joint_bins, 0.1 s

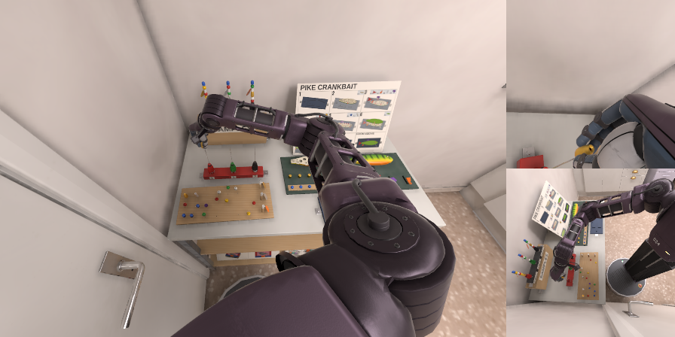R joints 58 42 -61 96 49 -66 33, 576 -147 198, -1 0 -100, 96 27 0, 7, tips 13 29 105, 20 48 106, 5 50 105, -8 34 52, -18 33 47. Torso joints 807. Base. Head -34 54. Camera 113 -44 668, 49 -33 -81, -56 -83 0

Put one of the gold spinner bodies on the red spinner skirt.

128 128 128 127 128 128 127 0 128 128 128 128 128 128 128 128 128 128 128 128 128 128 128 128 128 128 128 128 128
